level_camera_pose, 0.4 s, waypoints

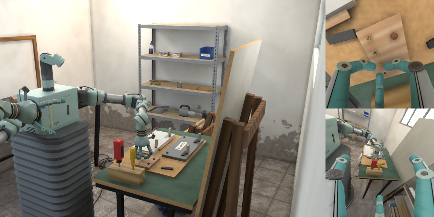R -455 397 1213, 61 29 74, 73 17 -67, 142, tips 0 -82 147, 71 41 147, -71 41 147. L -113 812 1646, 0 100 0, 96 0 -29, 20, tips 0 19 132, 15 -9 132, -15 -9 132. Base. Camera 859, 0 29 96, 100 -1 0
R386599553561529574573517433142t500500500i500500500m500500500 L472703661500600500596500471020t500500500i500500500m500500500 B500500500

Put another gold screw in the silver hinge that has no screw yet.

L472708661500600500596500471020
